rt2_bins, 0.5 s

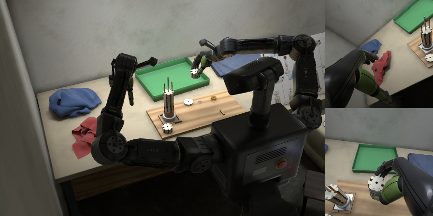R 537 -16 239, 12 48 -87, 97 -25 0, 38, tips 15 20 124, 24 73 125, 5 73 125, -10 42 56, -22 42 51. L 378 354 327, 0 0 -100, -100 0 0, 96, tips 15 12 123, 21 -106 124, 4 -106 125, -13 -107 122, -28 -104 102. Base. Camera -787 631 1180, 74 -27 -62, -37 -93 -4

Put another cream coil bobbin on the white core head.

0 113 185 166 128 128 189 194 128 128 128 128 128 128 128 128 128 128 128 128 128 128 128 128 128 128 128 128 128 0 128 128 128 128 128 128 128 128 128 128 128 128 128 128 128 128 128 128
